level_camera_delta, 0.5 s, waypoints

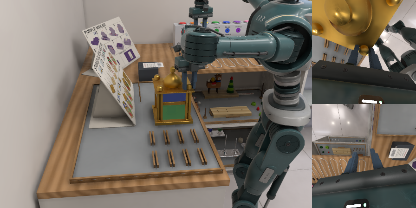R 222 380 1533, 0 100 0, -94 0 -34, 34. L 128 486 1088, 0 100 0, 95 0 32, 27. Base. Camera 665, 0 46 89, 100 1 0

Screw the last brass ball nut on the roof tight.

R500500500 L500501501500375500506 B500500500
